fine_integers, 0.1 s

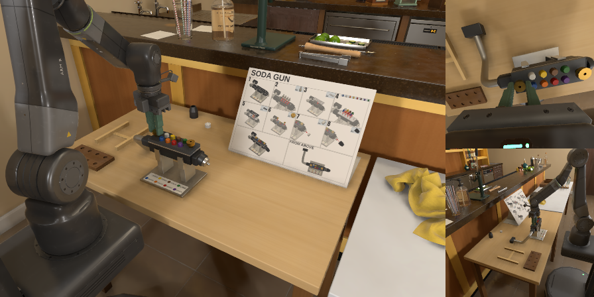R 420 28 932, 0 0 -100, -13 -99 0, 24. Base. Camera -220 -609 1416, 72 44 -54, 51 -86 -2
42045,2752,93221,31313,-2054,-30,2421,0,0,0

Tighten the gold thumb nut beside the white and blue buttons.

42087,2759,93289,30153,-8933,40,0,3,-7,1
